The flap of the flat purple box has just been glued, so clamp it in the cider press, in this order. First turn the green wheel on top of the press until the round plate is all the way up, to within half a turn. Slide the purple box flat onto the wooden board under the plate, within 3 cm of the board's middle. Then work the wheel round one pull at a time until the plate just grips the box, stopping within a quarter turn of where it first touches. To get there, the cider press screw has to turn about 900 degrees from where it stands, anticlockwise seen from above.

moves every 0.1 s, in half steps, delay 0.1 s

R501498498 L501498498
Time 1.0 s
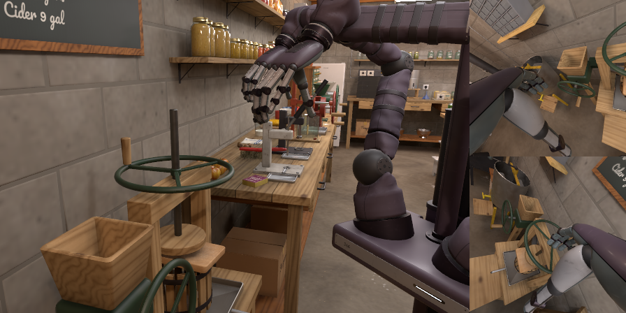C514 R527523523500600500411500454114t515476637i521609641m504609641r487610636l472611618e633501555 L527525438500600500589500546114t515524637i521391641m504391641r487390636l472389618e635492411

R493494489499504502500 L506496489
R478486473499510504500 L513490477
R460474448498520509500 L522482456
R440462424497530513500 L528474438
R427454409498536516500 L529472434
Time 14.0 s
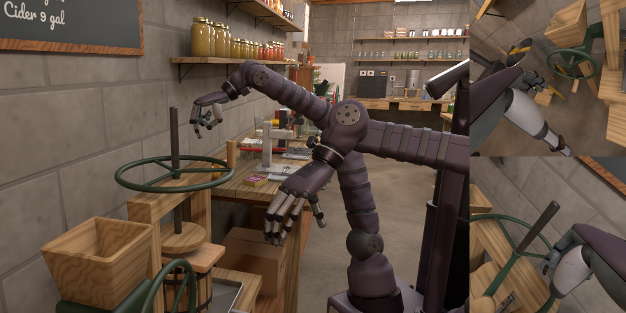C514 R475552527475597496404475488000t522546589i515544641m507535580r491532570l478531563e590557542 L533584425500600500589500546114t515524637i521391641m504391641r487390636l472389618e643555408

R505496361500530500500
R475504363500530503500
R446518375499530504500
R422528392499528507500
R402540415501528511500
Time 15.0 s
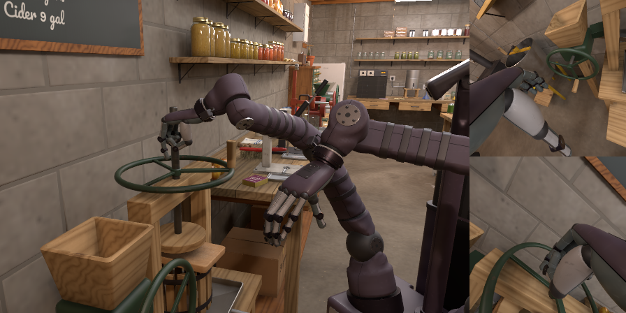C514 R452561490466593510410464526000t522546589i515543641m507535580r491532570l478531563e564563525 L533584425500600500589500546114t515524637i521391641m504391641r487390636l472389618e643555408

R424578542502516504500
R458586528495508491500
R497574500494500485500
R531550474494492488500
R566524458496486492500
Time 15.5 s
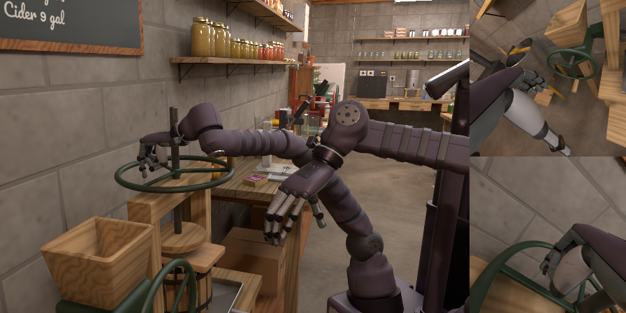C514 R437575496464592514415461535000t522546589i515543641m507535580r491532570l478531563e557567525 L533584425500600500589500546114t515524637i521391641m504391641r487390636l472389618e643555408

R592508455497480490500
R616500467497478490500
R630498483497474488500
R642494510496474489500i502486495
R641494540497472490500i502486495
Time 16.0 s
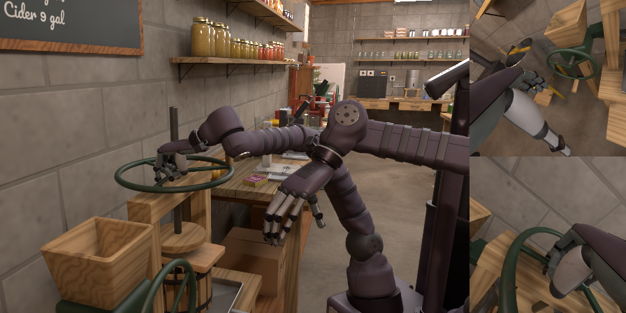C514 R452581489470595508409468526000t522546589i514554645m507535580r491532570l478531563e570561532 L533584425500600500589500546114t515524637i521391641m504391641r487390636l472389618e643555408

R627494572499474492500i501490496 L503498500
R610496597501474493500i502490496
R582496619499474494500i502489495
R557496634498474496500i502488495
R524496644500474497500
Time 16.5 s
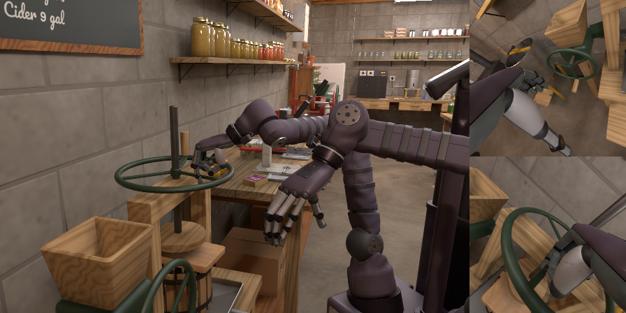C514 R477581499474597502404474508000t522546589i515546642m507535580r491532570l478531563e599556543 L533584425500600500589500546114t515524637i521391641m504391641r487390636l472389618e643555408

R494496646500474500500i501493497
R460498641500474503500
R435498630500474503500i500498499
R426500607499478504500i499502501
R429500577501482506500i499505502
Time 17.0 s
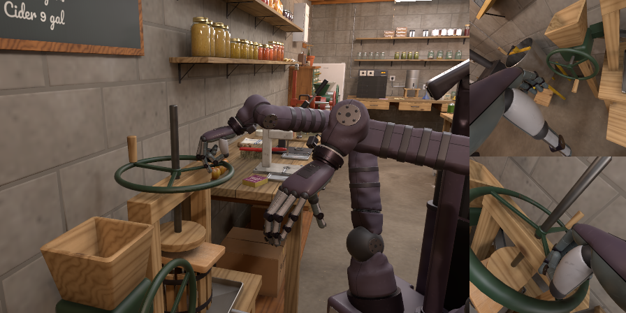C514 R479580525475597496404475489000t522546589i517533636m507535580r491532570l478531563e604557548 L533584425500600500589500546114t515524637i521391641m504391641r487390636l472389618e643555408

R450502547i499507503 L503498500
Ri498507503
Ri498507503 L503498500
hold
R498500506
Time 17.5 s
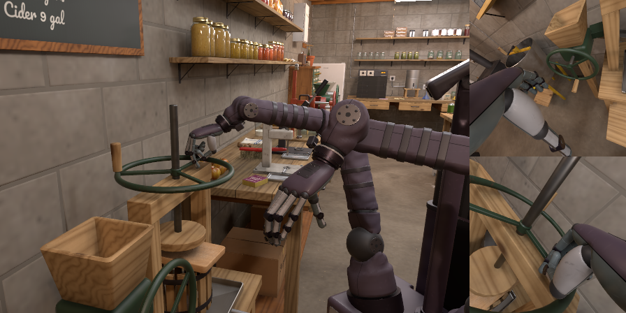C514 R468580537473596494406472480000t522546589i517535637m507535580r491532570l478531563e596558547 L533584425500600500589500546114t515524637i521391641m504391641r487390636l472389618e643555408

Ri498507504
R506492502501502498500i498508504
R521476493500504497500i498510504
R535452479500508497500i498509504
R543424465500510497500i499504502
R549422442501514498500i500499500
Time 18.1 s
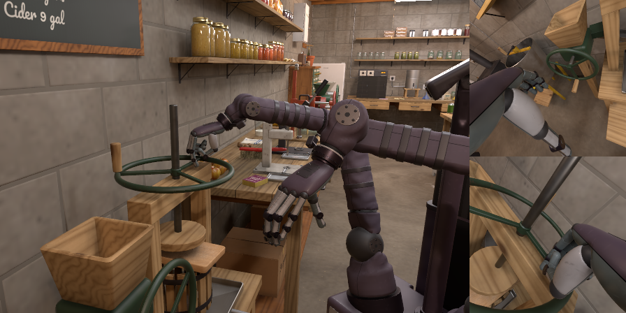C514 R470579537474596494406473481000t522546589i515543641m507535580r491532570l478531563e597558547 L533584425500600500589500546114t515524637i521391641m504391641r487390636l472389618e643555408

R553444414502520497500
R547470389502524497500
R532486372501526498500i500499499
R508496364500528500500
R484500362499528502500
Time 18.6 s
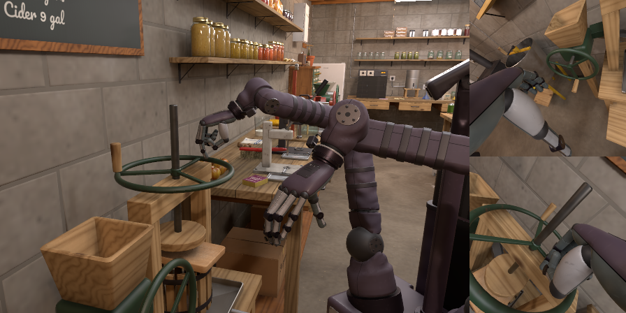C514 R479567519475597499403475495000t522546589i515543641m507535580r491532570l478531563e600557546 L533584425500600500589500546114t515524637i521391641m504391641r487390636l472389618e643555408

R461504369500528503500
R437506379499528504500
R430520401499524504500
R438544430499518504500
R463560463499510504500
